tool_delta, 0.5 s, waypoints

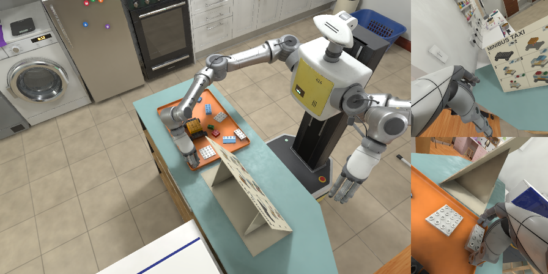R -120 1058 689, 0 100 0, 52 0 -85, 76, tips 11 5 134, 26 97 135, 6 97 135, -11 43 71. L 409 799 411, 0 100 0, 60 0 80, 104, tips 9 10 133, 25 -112 135, 6 -113 135, -11 -113 131. Base. Camera 1089, -4 79 61, 100 5 0

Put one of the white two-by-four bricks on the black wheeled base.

R500501506500500500501t500500500i500500500m500499500r500499500 L500500500 B500500500
